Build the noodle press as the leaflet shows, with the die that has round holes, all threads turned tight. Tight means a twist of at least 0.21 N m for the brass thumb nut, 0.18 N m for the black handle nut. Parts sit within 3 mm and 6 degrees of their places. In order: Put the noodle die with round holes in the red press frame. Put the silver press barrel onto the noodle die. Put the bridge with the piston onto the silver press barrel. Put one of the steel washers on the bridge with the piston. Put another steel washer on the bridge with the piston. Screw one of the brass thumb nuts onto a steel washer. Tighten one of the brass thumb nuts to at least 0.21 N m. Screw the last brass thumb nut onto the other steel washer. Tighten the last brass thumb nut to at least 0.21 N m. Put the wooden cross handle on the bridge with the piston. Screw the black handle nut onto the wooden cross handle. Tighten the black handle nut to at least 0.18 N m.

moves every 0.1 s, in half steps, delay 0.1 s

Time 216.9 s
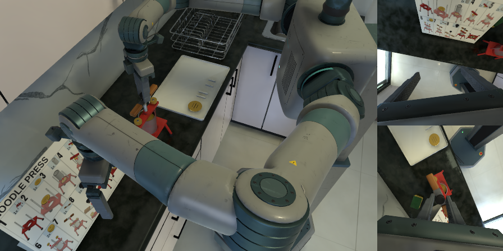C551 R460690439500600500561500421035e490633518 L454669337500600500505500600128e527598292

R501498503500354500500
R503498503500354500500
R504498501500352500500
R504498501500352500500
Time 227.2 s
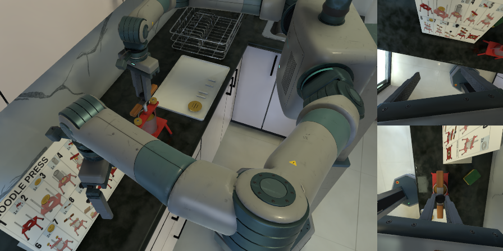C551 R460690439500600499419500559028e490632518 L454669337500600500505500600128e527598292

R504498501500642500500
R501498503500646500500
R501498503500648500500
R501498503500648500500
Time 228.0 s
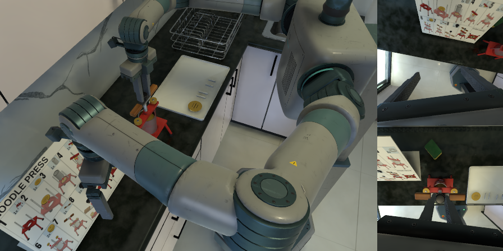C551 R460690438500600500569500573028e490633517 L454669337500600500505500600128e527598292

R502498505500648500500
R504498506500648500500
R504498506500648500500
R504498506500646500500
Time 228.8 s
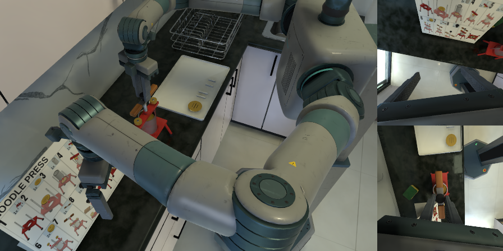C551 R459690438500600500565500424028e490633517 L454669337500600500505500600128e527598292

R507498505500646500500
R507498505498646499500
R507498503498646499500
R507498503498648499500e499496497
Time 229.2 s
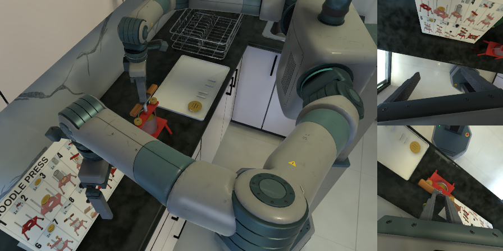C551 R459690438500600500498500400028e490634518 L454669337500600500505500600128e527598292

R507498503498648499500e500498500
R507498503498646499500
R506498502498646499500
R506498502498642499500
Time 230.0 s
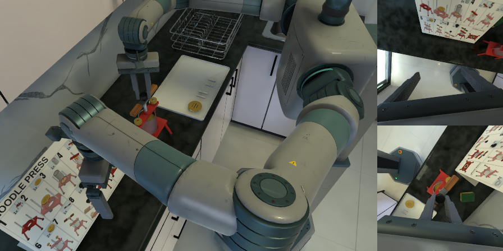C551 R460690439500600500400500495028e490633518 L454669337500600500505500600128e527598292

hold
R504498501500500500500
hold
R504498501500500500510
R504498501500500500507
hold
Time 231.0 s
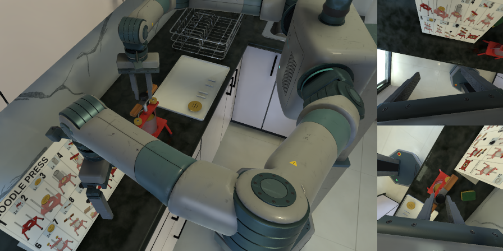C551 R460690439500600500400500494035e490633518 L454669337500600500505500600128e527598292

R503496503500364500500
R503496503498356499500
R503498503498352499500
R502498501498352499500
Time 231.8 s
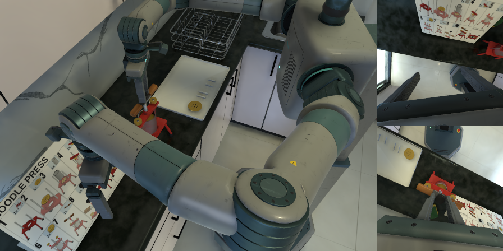C551 R460690438500600500500500400035e490633517 L454669337500600500505500600128e527598292

R503498503500352500500
R502498501500352500500
R502498501500352500500
R502498501500352500500
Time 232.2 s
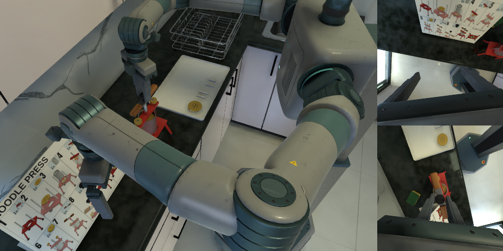C551 R460690439500600500574500433035e490633517 L454669337500600500505500600128e527598292

R503498503500354500500
R503498503500354500500
R503498503500352500500
R504498501500352500500
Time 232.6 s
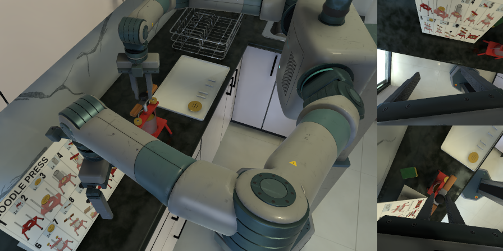C551 R460690439500600501599500510035e490633517 L454669337500600500505500600128e527598292

R504498501500352500500
R502498501500374500500
R501498503500418500500
R501498503500460500500
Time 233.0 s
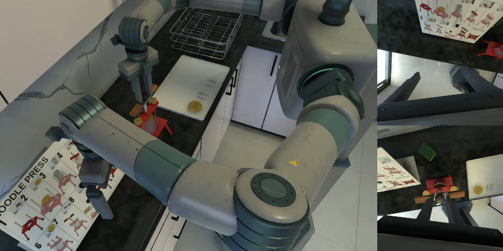C551 R460690438500600500560500580035e490633518 L454669337500600500505500600128e527598292

hold
hold
hold
R504498501500500500465
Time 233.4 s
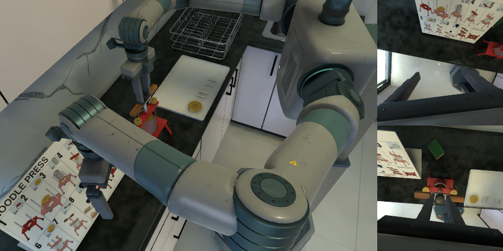C551 R460690439500600500545500589035e490633518 L454669337500600500505500600128e527598292

hold
hold
hold
R505498504500506500500
R505498504500544500500
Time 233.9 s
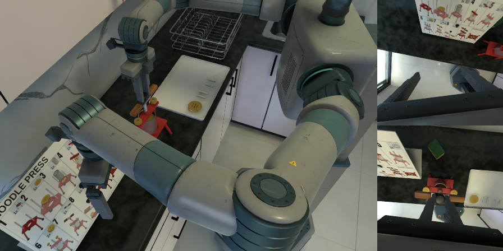C551 R460690438500600500545500589028e490633517 L454669337500600500505500600128e527598292

R505498504500590500500
R505498504500628500500
R505498504500644500500
R505498504500650500500
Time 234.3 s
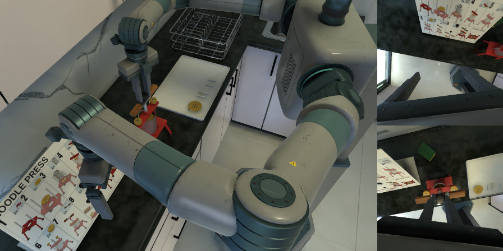C551 R460690438500600501581500558028e490633517 L454669337500600500505500600128e527598292

R505498504500652500500
R505498504500652500500
R505498504500652500500
R505498504500652500500
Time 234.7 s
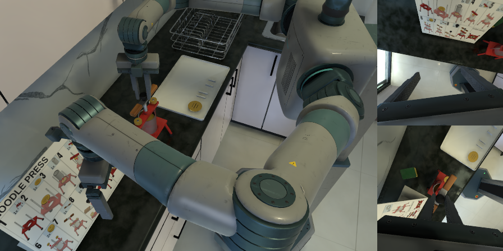C551 R460690438500600501599500488028e490633517 L454669337500600500505500600128e527598292

R505498504500652500500
R505498504500652500500
R505498504500652500500
R505498504500652500500
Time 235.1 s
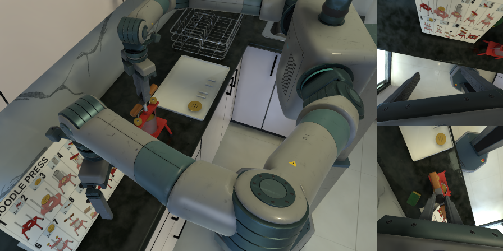C551 R460690438500600500547500412028e490633517 L454669337500600500505500600128e527598292

R505498504500652500500
R505498504500652500500
R505498504500648500500
R505498504500612500500
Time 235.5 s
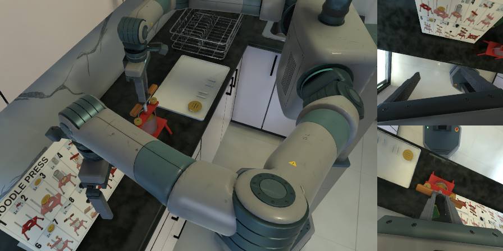C551 R460690438500600500475500403028e490633518 L454669337500600500505500600128e527598292

R503498503500566500500
hold
hold
hold
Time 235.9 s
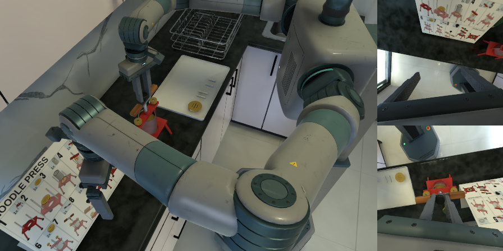C551 R460690438500600499435500424028e490634518 L454669337500600500505500600128e527598292

hold
R502498507502504501518
hold
hold
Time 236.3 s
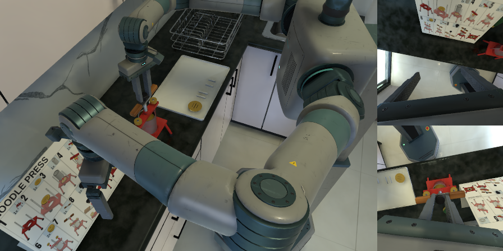C551 R460690439500600500433500425046e490634518 L454669337500600500505500600128e527598292

hold
R502500501500502500500
hold
hold
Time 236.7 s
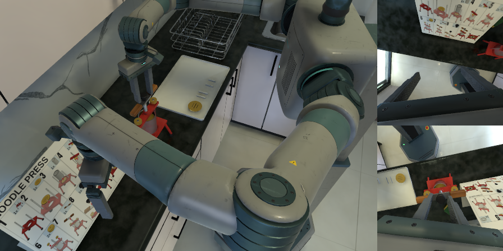C551 R460690439500600500432500426046e490634518 L454669337500600500505500600128e527598292

hold
hold
R520496488
R537494472
R559494448
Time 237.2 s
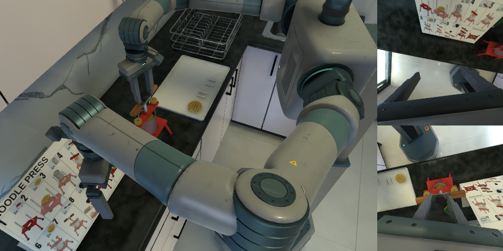C551 R462690437500600500432500426046e490634517 L454669337500600500505500600128e527598292

R576496433
R586498424
R592498420
R592498420
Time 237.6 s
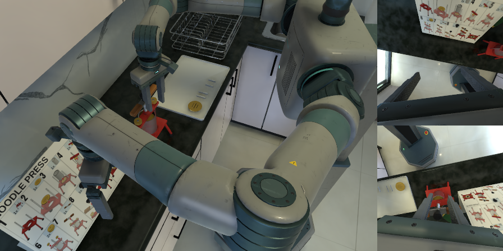C551 R474689425500600500432500426046e488634508 L454669337500600500505500600128e527598292

R588498423
R577498436
R561498449
R538498470
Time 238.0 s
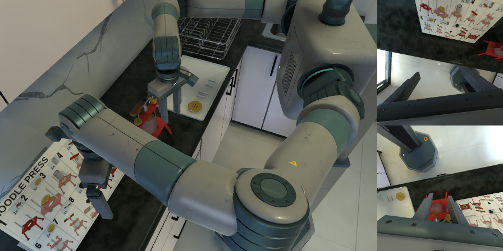C551 R486689414500600500432500426046e487633500 L454669337500600500505500600128e527598292

hold
R507498498
hold
hold
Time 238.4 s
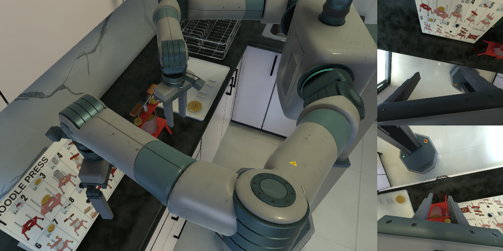C551 R489689412500600500432500426046e487633496 L454669337500600500505500600128e527598293

hold
hold
hold
hold
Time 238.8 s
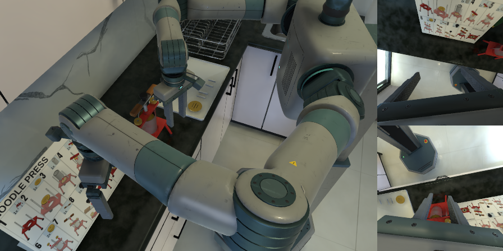C551 R489689412500600500432500426046e487633496 L454669337500600500505500600128e527598292

hold
hold
hold
hold
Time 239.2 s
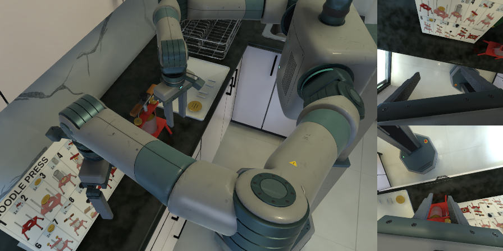C551 R489689412500600500432500426046e487634496 L454669337500600500505500600128e527598292

done
